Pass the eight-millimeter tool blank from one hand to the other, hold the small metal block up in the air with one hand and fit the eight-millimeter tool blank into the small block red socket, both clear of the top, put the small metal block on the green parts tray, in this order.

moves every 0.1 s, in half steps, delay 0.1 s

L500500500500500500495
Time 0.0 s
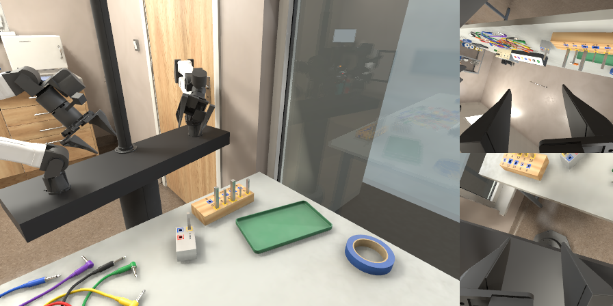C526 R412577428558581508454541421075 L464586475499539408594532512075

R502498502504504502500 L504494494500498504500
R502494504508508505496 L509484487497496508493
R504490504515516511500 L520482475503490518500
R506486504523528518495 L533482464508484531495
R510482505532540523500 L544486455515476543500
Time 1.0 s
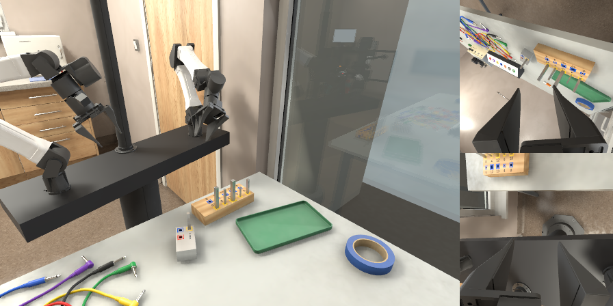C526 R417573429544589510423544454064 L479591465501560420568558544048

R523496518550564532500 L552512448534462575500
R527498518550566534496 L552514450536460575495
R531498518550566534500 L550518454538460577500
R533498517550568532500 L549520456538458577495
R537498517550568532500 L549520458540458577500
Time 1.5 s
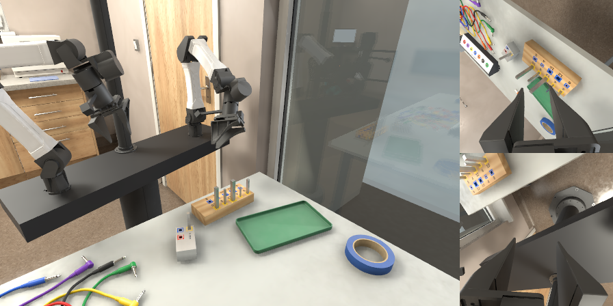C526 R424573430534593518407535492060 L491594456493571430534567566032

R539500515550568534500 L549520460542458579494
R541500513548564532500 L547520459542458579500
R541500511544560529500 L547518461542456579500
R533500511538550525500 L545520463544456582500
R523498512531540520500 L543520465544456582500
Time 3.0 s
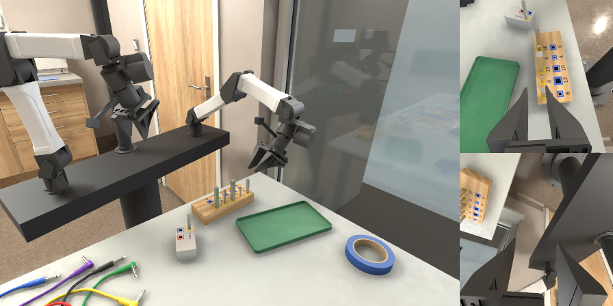C526 R435574431524591535412505548060 L518603435446572456440504580026

L500504500503494510500
L500504498500496506500
L500502494496498502500
L494504494492500499500
L488506493490502497500
L484512495
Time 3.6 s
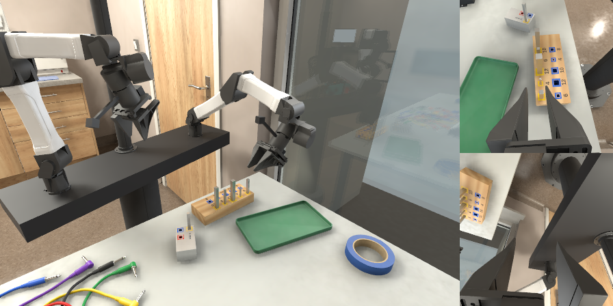C526 R435574431524591535412505548060 L518603435445571456439503579026

L487512491490500497500
L487524487490500499500
L483544485494500502500
L481556483496500504500
L481558483
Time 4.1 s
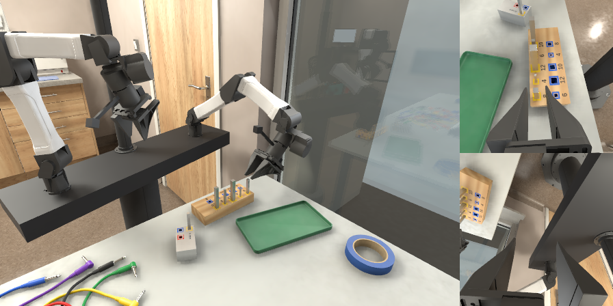C526 R435574431524591535412505548060 L515612435444570456440502580026

L483556485
L487552489500498506500
L488544493
hold
hold
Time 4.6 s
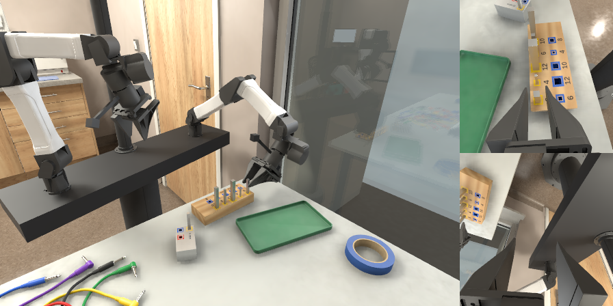C526 R435574431524591535412505548060 L514618433445570455440503580026

hold
hold
L488518499503500508474
hold
hold
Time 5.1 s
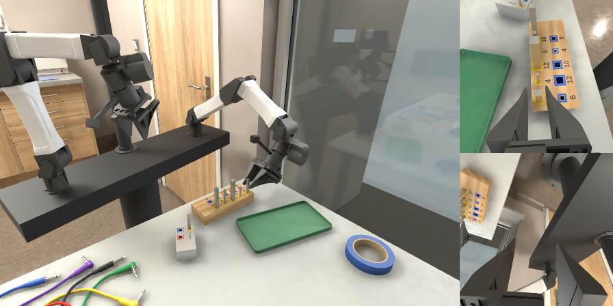C526 R435574431524591535412505548060 L514618433445570455440504580024

hold
hold
hold
hold
L495476492496498506500
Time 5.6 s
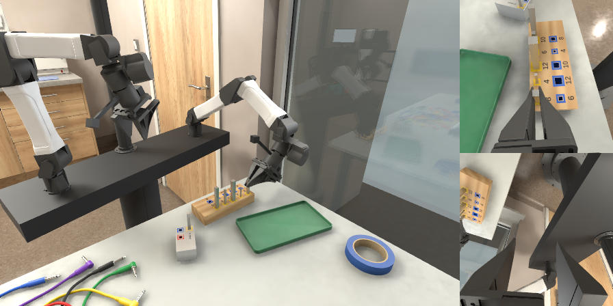C526 R435574431524591535412505548060 L514618433445570455440504580007

L499440486490498503500
L499426486488498503500
L499418486
L499410488
L497406490490500501500
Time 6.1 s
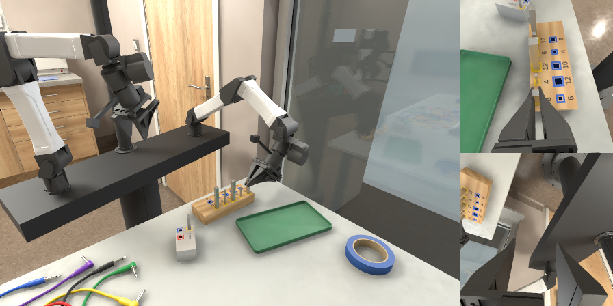C526 R435574431524591535412505548060 L514616433445570455439504580007

L498410494494500498500
L498416498496500496500
L498424498498500496500
L498436500
L498448498
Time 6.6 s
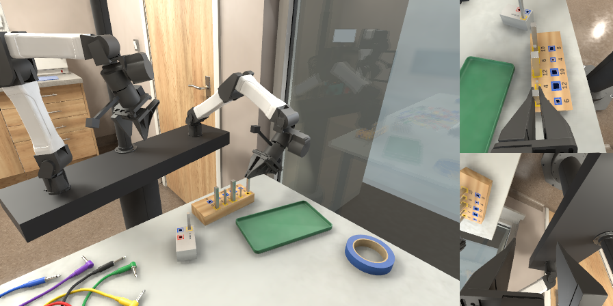C526 R435574431524591535412505548060 L514609433445570455440504580007

hold
L500464496498500494500
hold
L502466494
L502466496
L504470502
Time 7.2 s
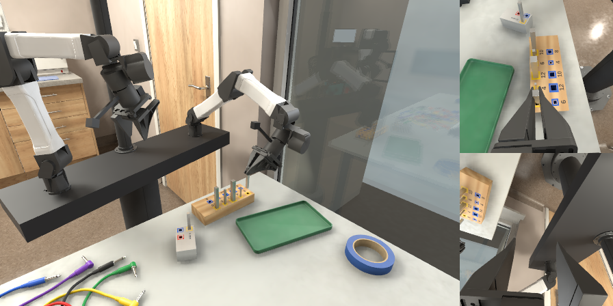C526 R435574431524591535412505548060 L514606434444570456440502580007

L501472514495500492500
R500496500506506504500 L484464525495502490500
R500496498510512507500 L463454535493504485500
R501494490517522511500 L449444536492504473500
R501490484523534516500 L445438534487506459500
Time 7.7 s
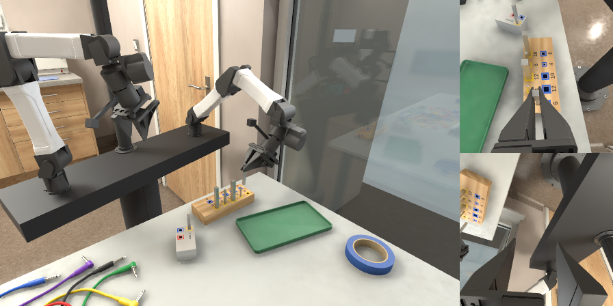C526 R435574430523591535414502551060 L509604439445571457440502580007

R504490478533546521500 L442442524482508442500
R504490476538554525500 L441452512477510430500
R508492477544558529500 L444464502476512422500
R514494477546560532500 L450476494474512416500
R524498478548560532500 L459482485474510414500
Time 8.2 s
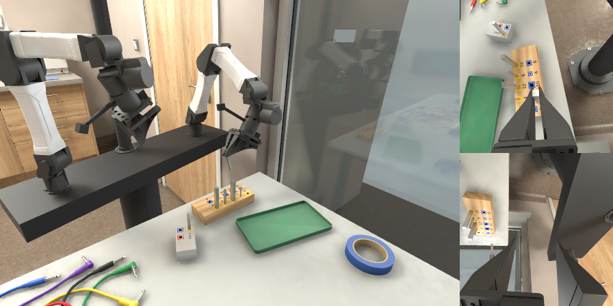C526 R436573423524587544434482573060 L494595444466582454452528583007

R534502476550560532500 L466484475473510412500
R552510472550560528500 L469484464471512412500
R571516467550562526500 L473486456471512410500
R583522464550562524500 L474486446471512410500
R595526461550560524497 L477488438471510410500
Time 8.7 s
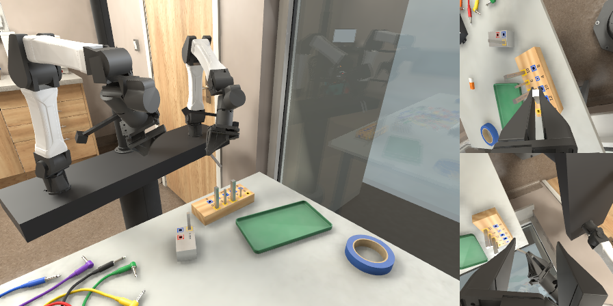C526 R443576416526580554464456582060 L482595442496584447479552583007

R607528458550560524500 L479500428473510410500
R618532457552560526500 L480510420473510412500
R619536461552556526500 L483512412473510412500
R615538471550552524500 L483510404470510414500
R599536493543542521500 L485504401470506418500
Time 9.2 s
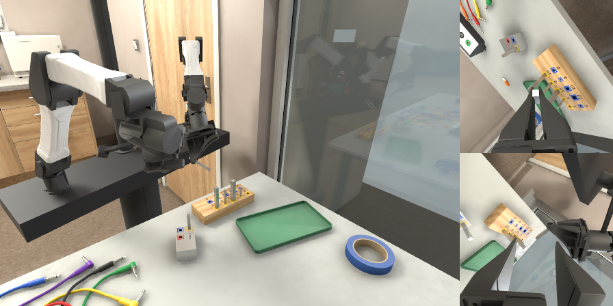C526 R464585407535568564503430572057 L471597429528570434520562575007

R579530514535530517500 L487494405470504423500
R554520526525520512500 L496480417473502438500
R534512529 L505470432476500452500
R520508526 L512468451480496466500
L515468463484496479500
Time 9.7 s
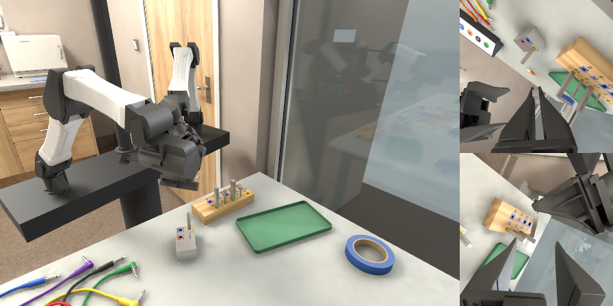C526 R473590409538563568517423561057 L468599417544551427544559568007

L512470471
R506498506506502500500
hold
hold
R505488508502502496500
